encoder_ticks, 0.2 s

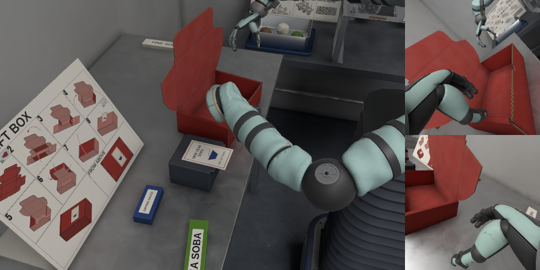R joints 49 61 -37 79 117 -68 22, 568 -274 913, -23 43 -87, 94 34 -8, 65, tips 13 0 104, 18 78 105, 3 78 105. L joints 56 49 -46 88 106 -50 -17, 569 96 920, 13 -30 -95, -44 84 -32, 30, tips 13 -17 104, 18 -60 105, 4 -60 105. Torso joints 245. Base. Camera 366 887 1556, 22 -71 -67, -96 -29 -1
2604,2747,1629,2951,3376,1276,2303,65,13,0,104,18,78,105,3,78,105,2682,2602,1521,3054,3254,1485,1851,30,13,-17,104,18,-60,105,4,-60,105,245,0,0,2048

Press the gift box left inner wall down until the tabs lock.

2607,2768,1625,2995,3332,1280,2295,65,13,0,105,18,77,105,3,78,105,2703,2577,1529,3000,3326,1406,1736,30,13,-17,104,18,-61,105,4,-61,105,245,0,0,2048
